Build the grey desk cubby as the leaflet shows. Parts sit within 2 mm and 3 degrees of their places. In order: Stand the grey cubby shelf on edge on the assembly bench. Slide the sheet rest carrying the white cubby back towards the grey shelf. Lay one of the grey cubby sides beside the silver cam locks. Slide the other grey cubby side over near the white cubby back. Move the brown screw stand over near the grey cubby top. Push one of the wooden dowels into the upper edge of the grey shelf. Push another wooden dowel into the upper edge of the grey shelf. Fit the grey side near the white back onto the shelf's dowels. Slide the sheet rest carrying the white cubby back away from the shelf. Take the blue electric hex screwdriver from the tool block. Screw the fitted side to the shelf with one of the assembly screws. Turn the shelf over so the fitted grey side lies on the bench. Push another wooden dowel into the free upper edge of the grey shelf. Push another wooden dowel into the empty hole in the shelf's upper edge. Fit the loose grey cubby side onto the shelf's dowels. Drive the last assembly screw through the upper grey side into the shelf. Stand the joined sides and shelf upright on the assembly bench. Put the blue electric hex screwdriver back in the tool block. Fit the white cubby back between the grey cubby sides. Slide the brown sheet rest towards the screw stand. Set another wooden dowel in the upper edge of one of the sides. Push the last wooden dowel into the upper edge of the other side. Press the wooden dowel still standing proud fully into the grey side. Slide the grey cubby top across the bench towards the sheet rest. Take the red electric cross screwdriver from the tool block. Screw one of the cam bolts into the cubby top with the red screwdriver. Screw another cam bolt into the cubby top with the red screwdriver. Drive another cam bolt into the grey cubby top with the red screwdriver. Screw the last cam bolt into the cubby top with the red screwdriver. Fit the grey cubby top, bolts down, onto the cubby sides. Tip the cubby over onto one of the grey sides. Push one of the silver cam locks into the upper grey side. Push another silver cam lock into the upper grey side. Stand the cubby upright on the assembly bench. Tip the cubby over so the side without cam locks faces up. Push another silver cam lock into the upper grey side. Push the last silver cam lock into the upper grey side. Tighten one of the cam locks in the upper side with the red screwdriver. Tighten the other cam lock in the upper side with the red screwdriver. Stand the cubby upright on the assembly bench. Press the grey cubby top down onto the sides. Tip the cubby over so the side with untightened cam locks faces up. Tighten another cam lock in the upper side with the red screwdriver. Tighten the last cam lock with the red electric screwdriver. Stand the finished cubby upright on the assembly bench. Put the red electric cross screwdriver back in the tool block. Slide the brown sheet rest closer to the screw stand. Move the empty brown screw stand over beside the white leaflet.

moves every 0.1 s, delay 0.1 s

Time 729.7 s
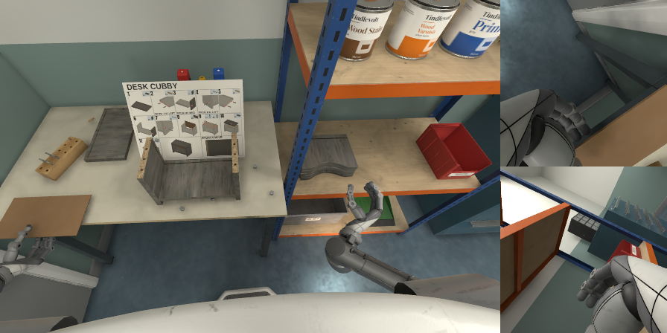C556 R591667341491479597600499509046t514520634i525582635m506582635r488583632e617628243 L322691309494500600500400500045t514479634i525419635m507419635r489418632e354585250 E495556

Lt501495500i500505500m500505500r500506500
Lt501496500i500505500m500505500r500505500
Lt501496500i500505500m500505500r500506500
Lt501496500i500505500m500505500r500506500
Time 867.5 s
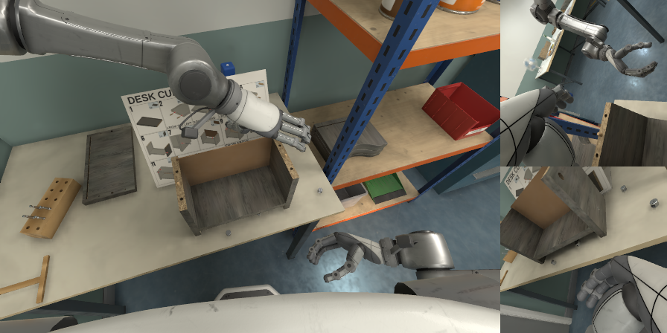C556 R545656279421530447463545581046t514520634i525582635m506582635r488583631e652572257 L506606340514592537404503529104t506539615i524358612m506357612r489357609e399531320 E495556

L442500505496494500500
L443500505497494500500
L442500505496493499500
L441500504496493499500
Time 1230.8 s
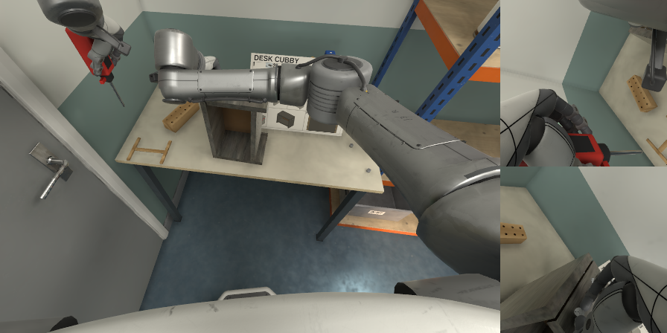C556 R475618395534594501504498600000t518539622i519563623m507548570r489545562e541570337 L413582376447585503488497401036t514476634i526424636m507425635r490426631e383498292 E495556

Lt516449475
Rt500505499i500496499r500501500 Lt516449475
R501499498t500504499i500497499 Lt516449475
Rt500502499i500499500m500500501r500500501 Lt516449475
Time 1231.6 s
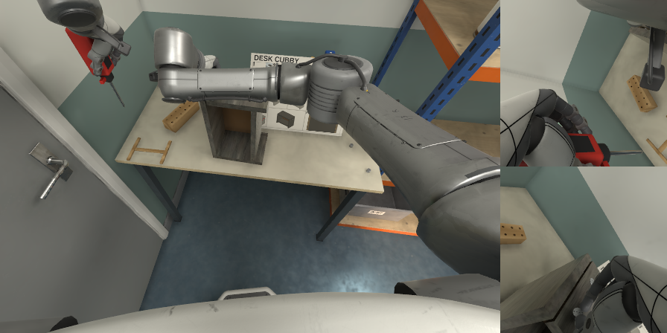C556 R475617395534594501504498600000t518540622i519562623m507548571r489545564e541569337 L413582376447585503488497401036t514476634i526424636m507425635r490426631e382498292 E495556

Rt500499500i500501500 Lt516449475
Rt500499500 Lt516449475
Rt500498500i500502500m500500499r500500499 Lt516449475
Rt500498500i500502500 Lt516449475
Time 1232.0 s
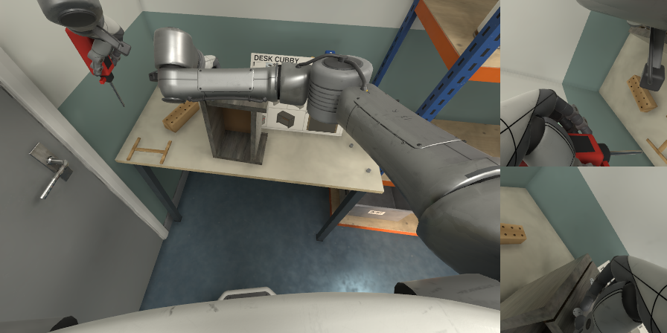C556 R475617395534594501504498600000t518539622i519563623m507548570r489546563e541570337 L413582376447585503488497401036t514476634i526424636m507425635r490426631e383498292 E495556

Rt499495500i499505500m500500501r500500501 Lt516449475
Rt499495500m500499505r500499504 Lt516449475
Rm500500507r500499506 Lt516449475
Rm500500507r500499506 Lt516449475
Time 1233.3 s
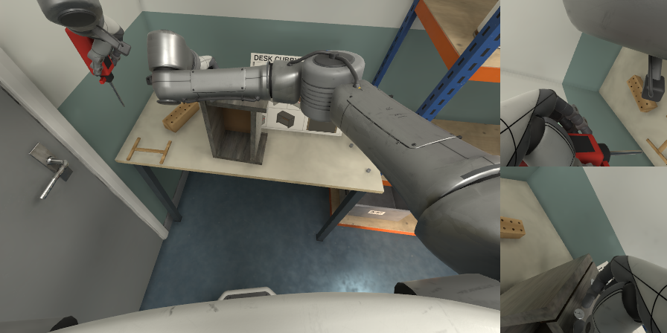C556 R474618395542591501503498600008t517533622i518569623m507547580r489544571e537568337 L413582376447585503488497401036t514476634i526424636m507425635r490426631e382498292 E495556

R499499499499500491500 Lt516449475
R500498498500500493500 Lt516449475
Lt516449475
R501499498 Lt516449475
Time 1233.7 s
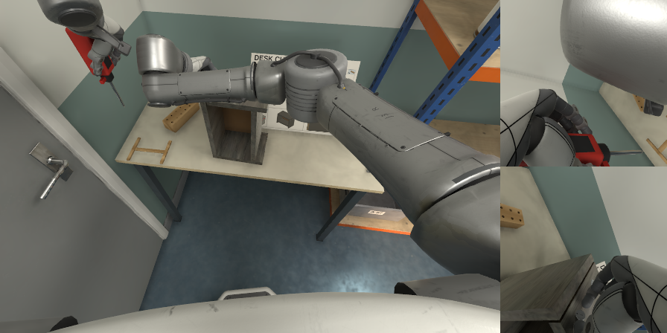C556 R473617395553585500503498600008t517533622i518569623m507547580r489544571e530566335 L413582376447585503488497401036t514476634i526424636m507425635r490426631e383498292 E495556

Lt516449475
Lt516449475
R502499499 Lt516449475
Lt516449475
Lt516449475
Rt500501500 Lt516449475
Rt501504500i501497501 Lt516449475
Rt501505500i501496501 Lt516449475
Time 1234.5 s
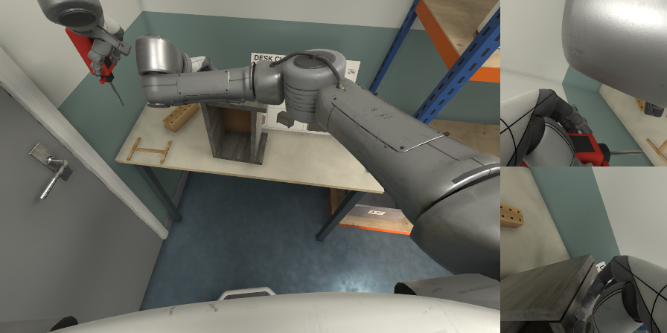C556 R473618395553585500503498600008t517534622i518569623m507547580r489544571e529566335 L413582376447585503488497401036t514476634i526424636m507425635r490426631e383498292 E495556

Rt501505500i501495500 Lt516449475
Rt501505500i500494500 Lt516449475
Rt501505500i500494500 Lt516449475
Rt500501500i500497500 Lt516449475
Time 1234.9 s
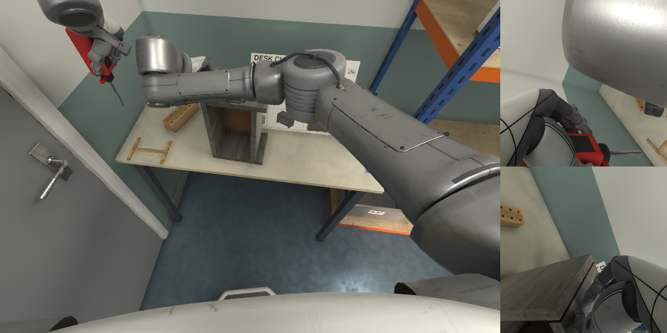C556 R473618395553585500503498600000t518539623i519563624m507547580r489544571e529566335 L413582376447585503488497401036t514476634i526424636m507425635r490426631e383498292 E495556

Rt500503499i500497498 Lt516449475
Rt501505498i501496497m500500497r500500497 Lt516449475
Lt516449475
Rt501507498i501494498m500500496r500500497 Lt516449475
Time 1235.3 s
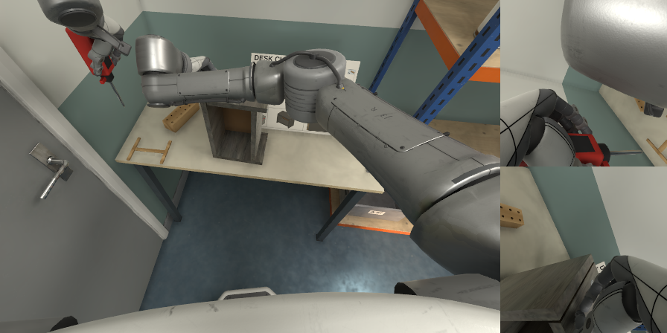C556 R473617395553585500503498600000t518540623i519562624m507547578r489544569e529566335 L413582376447585503488497401036t514476634i526424636m507425635r490426631e383498293 E495556

Rt501505498i501496498m500500497r500500497 Lt516449475
Rt500504499m500500497r500500497 Lt516449475
Rm500500497r500501498 Lt516449475
R502499498 Lt516449475
R502498498i500496499m500500499 Lt516449475
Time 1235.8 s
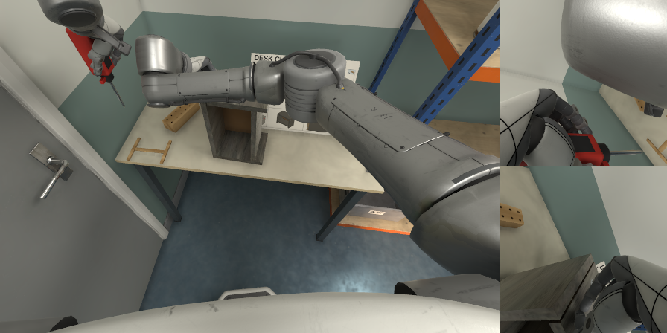C556 R473617395553585500503498600000t518540623i519563624m507547574r489544565e529566335 L413582376447585503488497401036t514476634i526424636m507425635r490426631e383498293 E495556

R502498498499500500500 Lt516449476
R502497498 Lt516449476
R502497498 Lt516449475
R502496498 Lt516449475
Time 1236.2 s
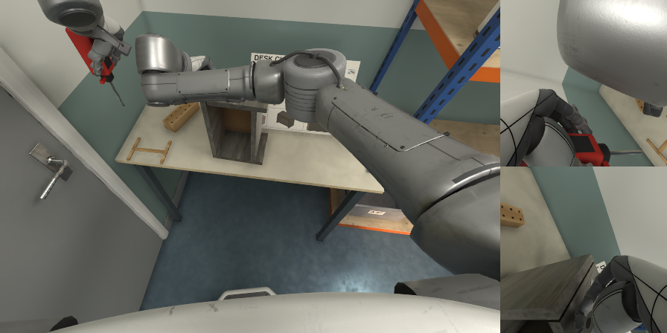C556 R473617395553585499503499600000t518540623i519562624m507547573r489545565e529566335 L413582376447585503488496401036t514476634i526424636m507425635r490426631e383498292 E495556

R502496499 Lt516449475
Lt516449476
R501497499 Lt516449476
R501498498 Lt516449476
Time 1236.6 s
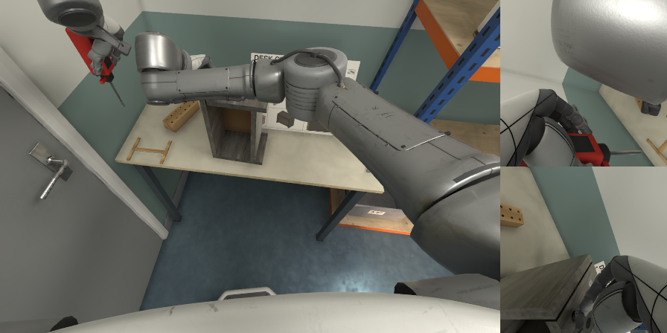C556 R474616395553585499503499600000t518540623i519562625m507547573r489545565e529566335 L413582376447585503488497401036t514476634i526424636m507425635r490426631e383498292 E495556

Lt516449475
Lt516449475
Lt516449476
Lt516449476
Lt516449476
Lt516449476
R501497498 Lt516449476
R502496498 Lt516449476
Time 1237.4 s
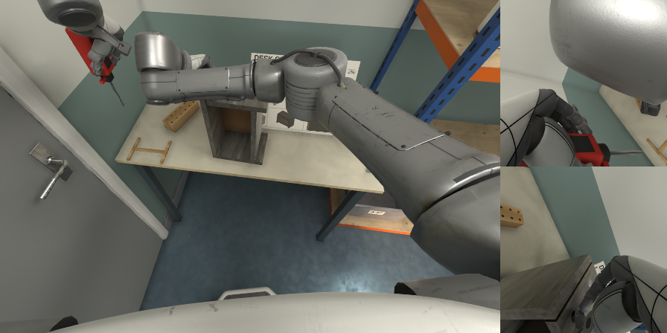C556 R473616395553585499503499600000t518540623i519562625m507547573r489545565e529565335 L413582376447585503488497401036t514476634i526424636m507425635r490426631e383498292 E495556

R502496498 Lt516449476
R502496499 Lt516449476
R501495499 Lt516449476
R502495498501502503500 Lt516449476
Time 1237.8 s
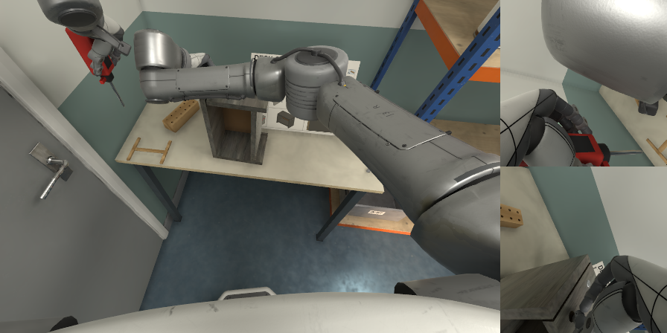C556 R473615395553585499503499600000t518540623i519562625m507547573r489545565e529565335 L413582376447585503488497401036t514476634i526424636m507425635r490426631e383498292 E495556

R503496498503503508500 Lt516449476
R504498498504504511500 Lt516449476m499513496
R505499498504504512500 Lt516449476
R505498498503504512500 Lt516449475
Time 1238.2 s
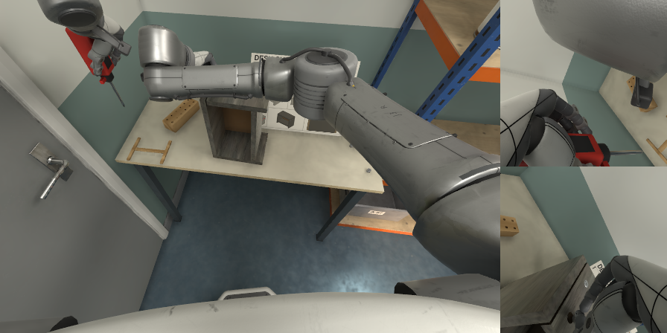C556 R474614395543590501508496600000t518540623i519562625m507547573r489545565e534566336 L413582376447585503488497401036t514476634i526424636m507424635r490426631e383498292 E495556

R504498498503504513500e515505503 Lt516449475
R503499498504504513500 Lt516449475
R503498498504504512500 Lt516449475
R504499497503504512500 Lt516449475
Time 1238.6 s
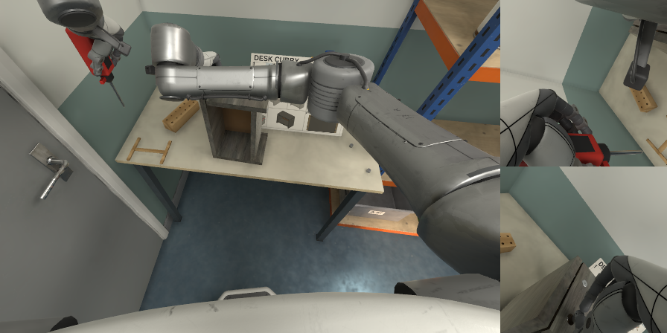C556 R474614395526597504514492599000t518540623i519562625m507547573r489545565e541569337 L413582376447585503488497401036t514476634i526424636m506424635r490426631e383498292 E495556

R504498498503504512500 Lt516449475
R504499498503504513500 Lt516449476
R504499498504505512500 Lt516449476
R505500498504505512500 Lt516449475
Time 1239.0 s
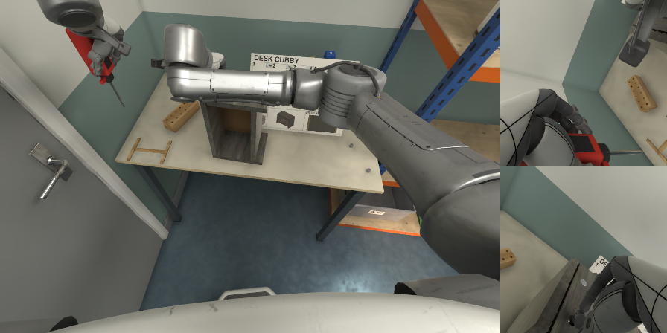C556 R474614395509599507522491597000t518540623i519562625m507547573r489545565e548573337 L413582376447585503488497401036t514476634i526424636m506424635r490426631e382498292 E495556

R503499498504504512500 Lt516449475
R504499498504504513500e514510498 Lt516449475
R504500497503504513500 Lt516449476
R504499497504504512500 Lt516449476
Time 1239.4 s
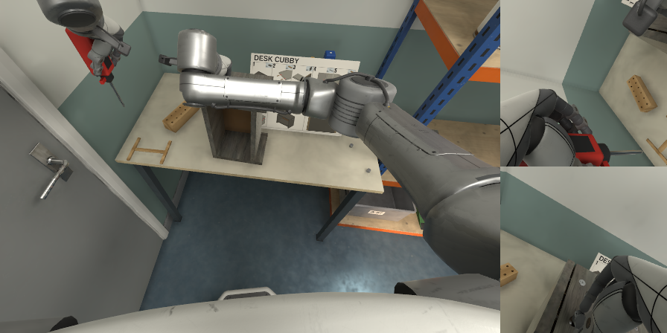C556 R474614395492599512529491595000t518540623i519562625m507547573r489545565e555579336 L413582376447585503488497401036t514476634i526424636m506424635r490426631e382498292 E495556

R504500498504504512500 Lt516449476
R502500498503503509500 Lt516449475
Lt516449475
R501500499 Lt516449476
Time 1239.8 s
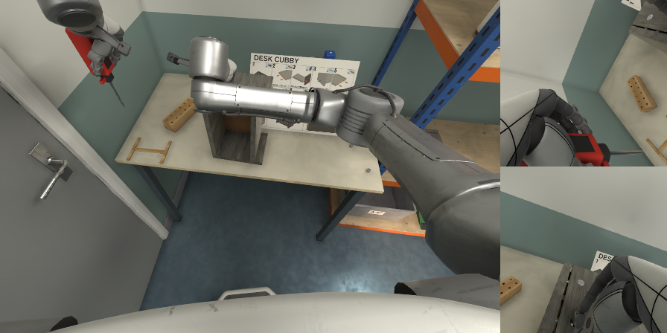C556 R474614394479596517535491593000t518540623i519562625m507547573r489545565e560584334 L413582376447585503488497401036t514476634i526424636m506424635r490426631e382498292 E495556

R501501499 Lt516449476
R502501498 Lt516449476
R502500498500500501500 Lt516449475
Lt516449475
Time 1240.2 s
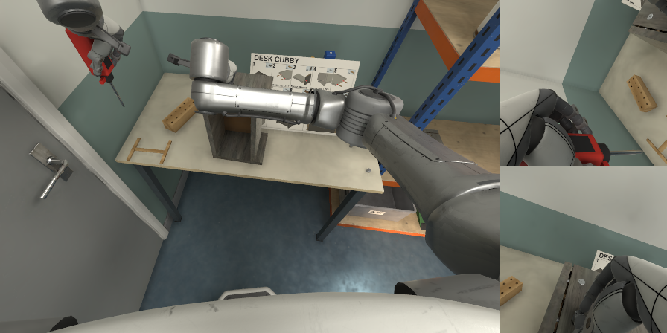C556 R475615394479596517535491593000t518540623i519562625m507547573r489545565e560584334 L413582376447585503488497401036t514476634i526424636m506424635r490426631e382498292 E495556

R502499499 Lt516449476
Lt516449476
Lt516449476
Lt516449476
Lt516449476
Lt516449476
R501499499 Lt516449476
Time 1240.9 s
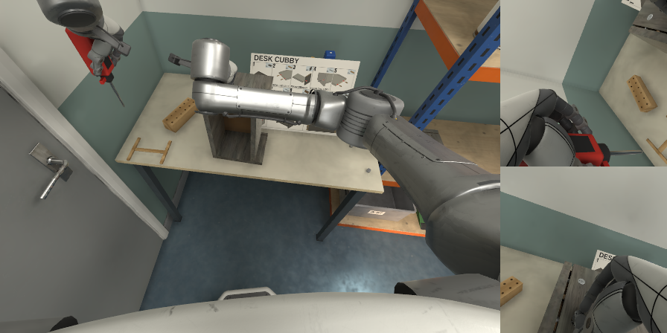C556 R475615394478596517535492593000t518540623i519562625m507547573r489545565e561585334 L413582376447585503488497401036t514476634i526424636m506424635r490426631e382498292 E495556

R500500499 Lt516449476
R500501499 Lt516449476
R501501499 Lt516449476
Lt516449476
Lt516449476
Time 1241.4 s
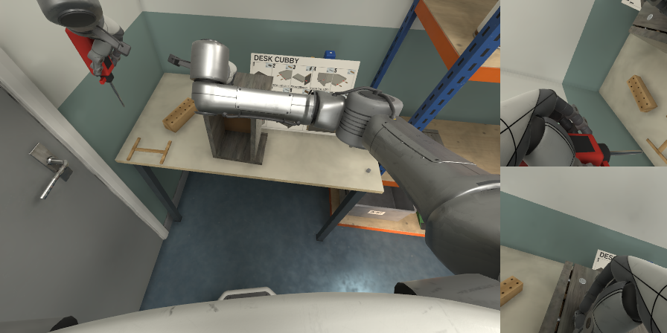C556 R474616395478596517535492593000t518540623i519562625m507547573r489545565e560585334 L413582376447585503488497401036t514476634i526424636m506424635r490426631e382498292 E495556

Lt516449476
R501500499 Lt516449476
Lt516449476
R501499498 Lt516449476m500514495
Lt516449476
Lt516449476
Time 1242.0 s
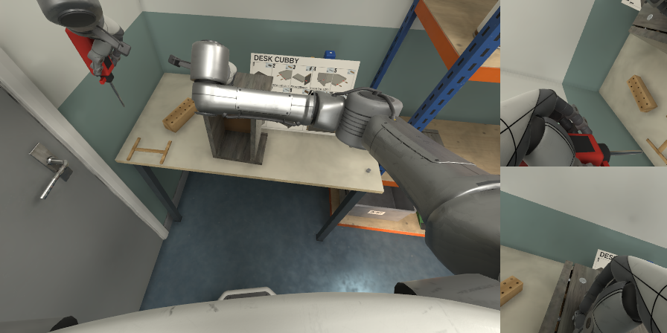C556 R474616395478596517535492593000t518540623i519562625m507547573r489545565e560585334 L413582376447585503488497401036t514476634i526424636m507425635r490426631e382498292 E495556

Lt516449476
R502499499500499499500 Lt516449476
Lt516449476
R503499499 Lt516449476
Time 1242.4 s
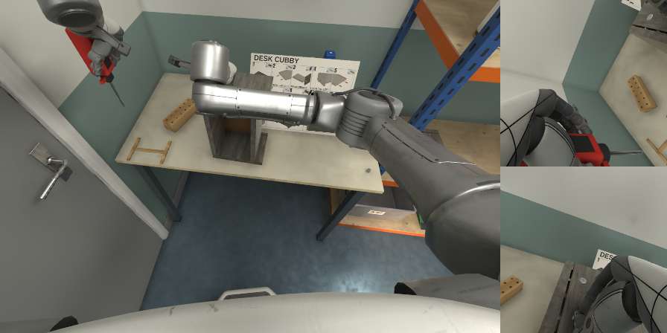C556 R474616395479596517535491593000t518540623i519562625m507547573r489545565e560585334 L413582376447585503488497401036t514476634i526424636m507425635r490426631e382498292 E495556

Lt516449476
Lt516449476
Lt516449476
Lt516449476
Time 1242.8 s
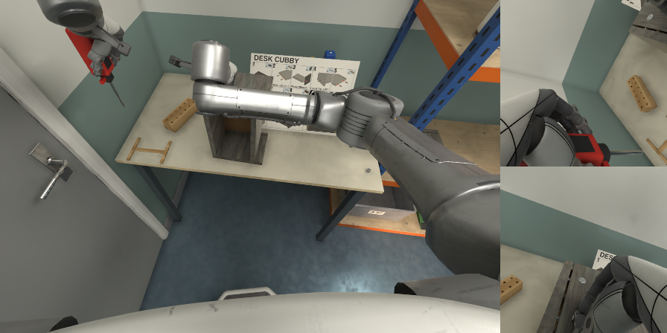C556 R475616395479596517535491593000t518540623i519562625m507547573r489545565e560585334 L413582376447585503488497401036t514476634i526424636m507425635r490426631e382498292 E495556

Lt516449476
Lt516449476
Lt516449476
Lt516449476
R501498498500500499500 Lt516449476
R500498498500501496500 Lt516449476
R499498498499501494500 Lt516449476
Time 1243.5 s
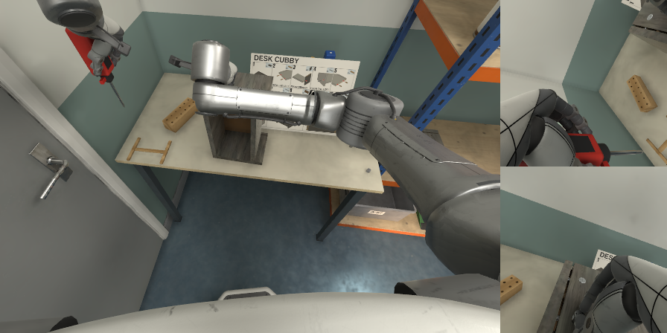C556 R475616395479596517534491593000t518540623i519562625m507547573r489545565e560585334 L413582376447585503488497401036t514476634i526424636m507425635r490426631e382498292 E495556

R498499499499500492500 Lt516449476
R499499499499500493500 Lt516449476
Lt516449476
Lt516449476
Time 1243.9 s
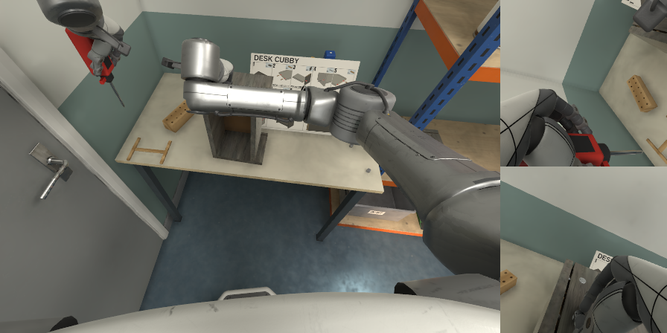C556 R474616395489598516534489593000t518540623i519562625m507547573r489545565e556582335 L413582376447585503488497401036t514476634i526424636m507425635r490426631e382498292 E495556

Lt516449476
Lt516449476
Lt516449476
Lt516449476
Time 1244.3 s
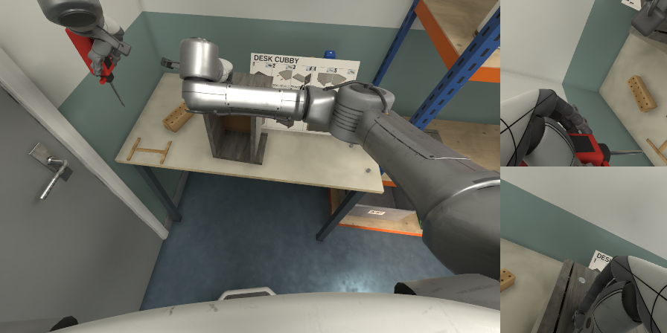C556 R474616395490598515534489593000t518540623i519562625m507547573r489545565e555582335 L413582376447585503488497401036t514476634i526424636m507425635r490426631e382498292 E495556

Lt516449476
Lt516449476
Lt516449476
R501499498499499500500t500504499i501496498m500500501 Lt516449476
R501500498t500504499 Lt516449476
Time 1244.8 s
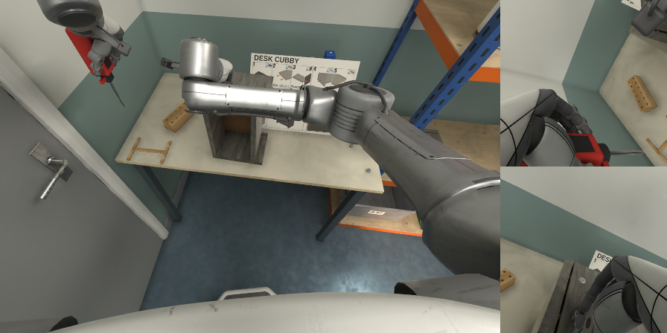C556 R474616395490598515534489593000t518540623i519562625m507547573r489545565e555582335 L413582376447585503488497401036t514476634i526424636m507425635r490426631e382498292 E495556

R501500499500500501500t500504498 Lt516449476
R502500499501500502500t500504498 Lt516449476
R502500499501500503500t500504498 Lt516449476
R502500499501500504500 Lt516449476m499514495
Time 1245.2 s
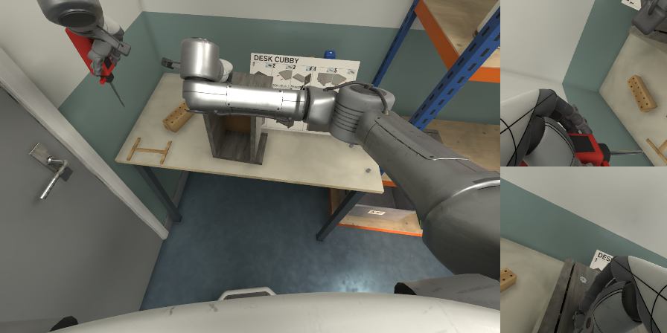C556 R474617395488598515534490594000t518540623i519562625m507547574r489545565e556583335 L413582376447585503488497401036t514476634i526424636m507425635r490426631e382498293 E495556

R503501498501500504500 Lt516449476
R503501498501500504500e506502499 Lt516449476
R503501498500500504500e505501500 Lt516449476
R502501499500500504500 Lt516449476
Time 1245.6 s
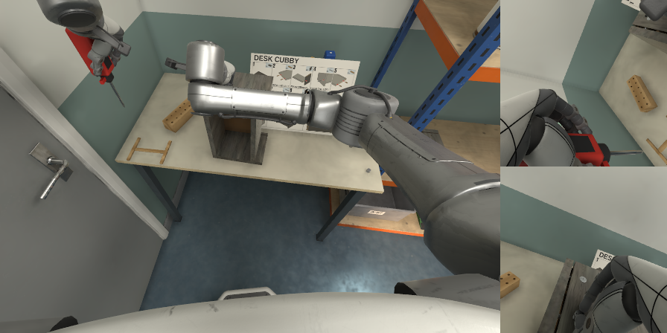C556 R474617395483597516534490593000t518540623i519562624m507547574r489545565e558584334 L413582376447585503488497401036t514476634i526424636m507425635r490426631e382498293 E495556

R502501499500500503500 Lt516449476
R502500498501500502500 Lt516449476
Lt516449476
Lt516449476
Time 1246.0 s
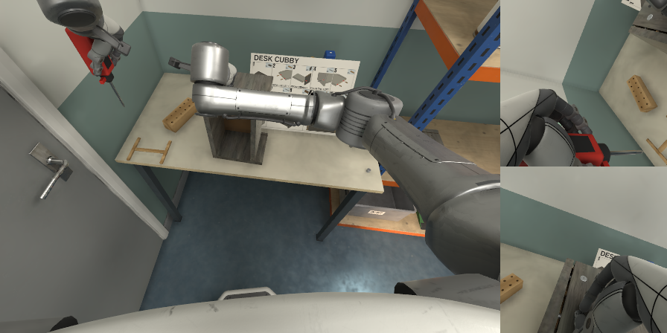C556 R474617395479596517535492593000t518540623i519562624m507547574r489545565e560585334 L413582376447585503488497401036t514476634i526424636m507425635r490426631e382498292 E495556

R501499499 Lt516449476
Lt516449476
Lt516449476
Rt500504499 Lt516449476
Rt500502499i500498499 Lt516449476
Rt500499500i500501500 Lt516449476
Lt516449476
Rt500499500 Lt516449476
Rt500497500i500503500m500500502r500500502 Lt516449476
Rt499494500i499506500m500500504r500499504 Lt516449476
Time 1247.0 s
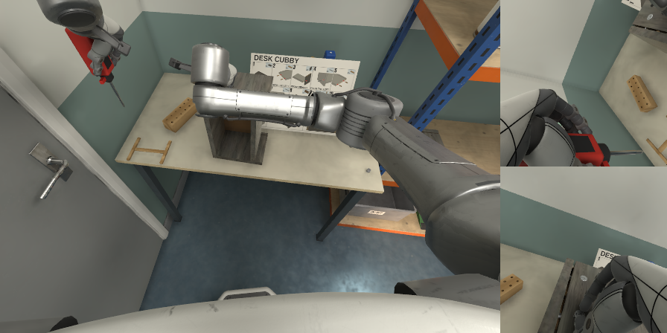C556 R474618395479596517535491593000t518539622i519563624m507547574r489545565e560585334 L413582376447585503488497401036t514476634i526424636m507425635r490426631e382498292 E495556

Rm499500505r500499504 Lt516449476
Ri499503500r500499504 Lt516449476
Lt516449476
Rm500500501 Lt516449476
Rm500500501 Lt516449476
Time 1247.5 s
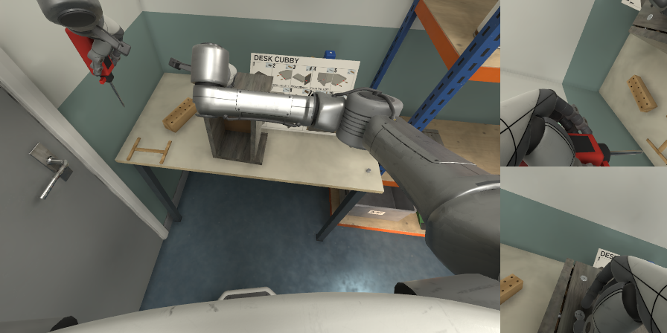C556 R474618395479596517535491593008t517533622i518569624m507547579r489543571e560585334 L413582376447585503488497401036t514476634i526424636m507425635r490426631e382498292 E495556

Lt516449476
Rm500500501 Lt516449476
Lt516449476
Ri500499499 Lt516449476
R502497499 Lt516449476
R501496499498499497500 Lt516449476
R500495500495496493500 Lt516449476
R499495500493494491500 Lt516449476
R499495500493494490500 Lt516449476
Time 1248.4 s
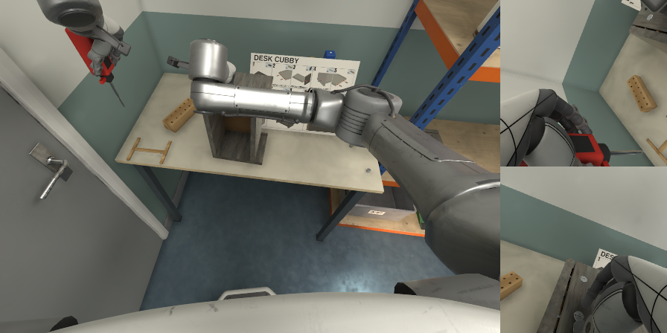C556 R474617395483598513532493594008t517533622i518568624m507547580r489543571e559583335 L413582376447585503488497401036t514476634i526424636m507425635r490426631e382498292 E495556

R500495500493494490500 Lt516449476
R500494500493494490500 Lt516449476
R501496500494495492500 Lt516449476
R501497499 Lt516449476
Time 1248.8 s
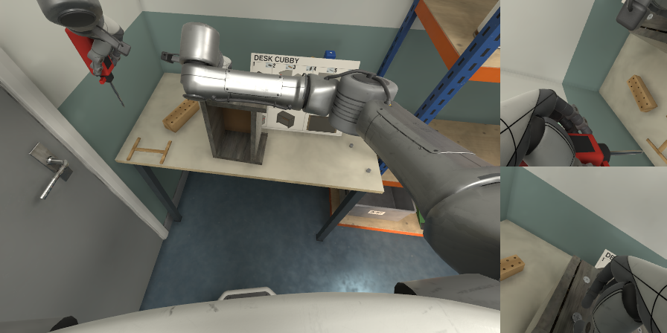C556 R474615395497600502523499597008t517533622i518568624m507547580r489543571e554577337 L413582376447585503488497401036t514476634i526424636m507425635r490426631e382498292 E495556

Lt516449476
Lt516449476
Rt500501500 Lt516449476
Rt501504500i501496500 Lt516449476
Rt501505500 Lt516449476
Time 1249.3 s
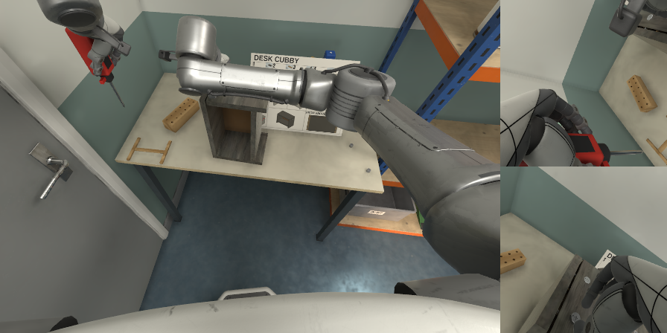C556 R474615395500600500521500598008t517533622i518568624m507547580r489543571e553575337 L413582376447585503488497401036t514476634i526424636m507425635r490426631e382498292 E495556

R501500499501500500500t501505500i500495500 Lt516449476
Rt501505500i500495500 Lt516449476
Rt501505500i500495500 Lt516449476
Rt501505500i501495500 Lt516449476
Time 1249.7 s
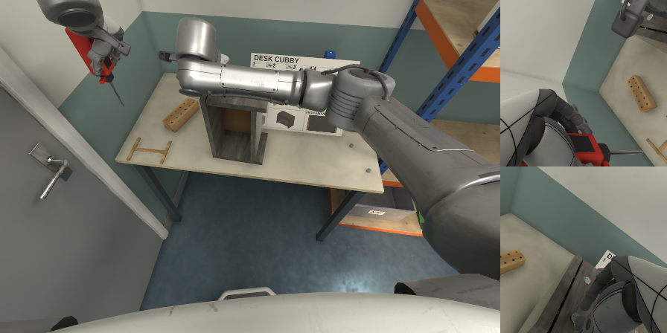C556 R474615395500600500521500598000t518539623i519564624m507547580r489543571e553575337 L413582376447585503488497401036t514476634i526424636m507425635r490426631e382498292 E495556

R501500498t501505500i501495500 Lt516449476
R501502498i501495500 Lt516449476
R501503499t500502499i500498499 Lt516449476
R502503499t501506498i501495497m500500497r500501497 Lt516449476
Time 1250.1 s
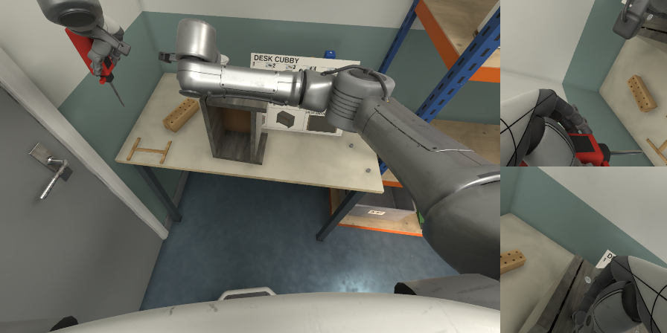C556 R474616395500600500521500598000t519544623i520558624m507547580r489543571e553576337 L413582376447585503488497401036t514476634i526424636m507425635r490426631e382498292 E495556

R502503499t500505498i500496498r500500497 Lt516449476
R502504498m500500496r500500497 Lt516449476
R501504498i500497499m500500497r500500497 Lt516449476
R501504498m500500497 Lt516449476
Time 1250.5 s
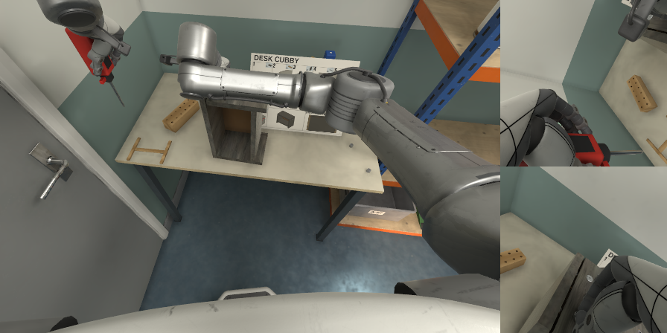C556 R474618395500600500521500598000t519545622i519557624m507547577r489544568e553577337 L413582376447585503488497401036t514476634i526424636m507425635r490426631e382498292 E495556

R501503499t501503499r500501498 Lt516449476
R501503499i501498499 Lt516449476
R501503498 Lt516449476
R501503498t501504499i501497499 Lt516449476
